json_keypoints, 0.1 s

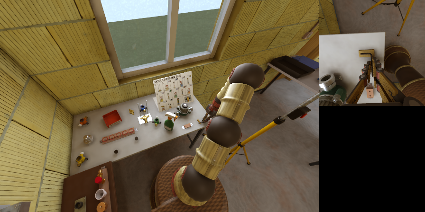R 398 -423 28, 0 17 -98, -100 2 0, 5. Base. Camera 46 156 943, 57 -23 -79, -38 -93 0
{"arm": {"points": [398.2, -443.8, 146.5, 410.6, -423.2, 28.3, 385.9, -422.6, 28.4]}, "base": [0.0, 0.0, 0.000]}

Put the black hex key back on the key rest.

{"arm": {"points": [397.6, -442.9, 142.7, 407.8, -422.4, 24.4, 387.8, -421.9, 24.5]}, "base": [0.0, 0.1, 0.000]}
